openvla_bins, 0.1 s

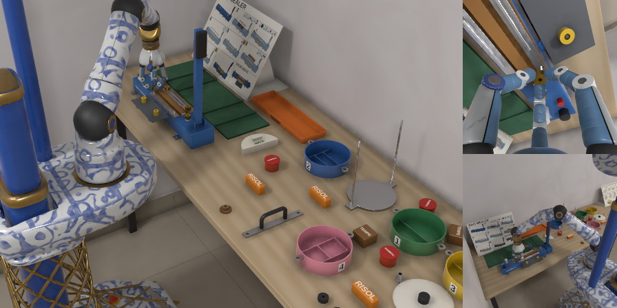R -273 -244 2346, 0 82 57, -88 -27 39, 14, tips 0 -15 146, 14 7 146, -12 7 146. Base. Camera 1245, 0 -82 -58

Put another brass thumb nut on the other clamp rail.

128 129 129 130 126 130 0 128 128 128 128 128 128 128 128 128 128 128 128
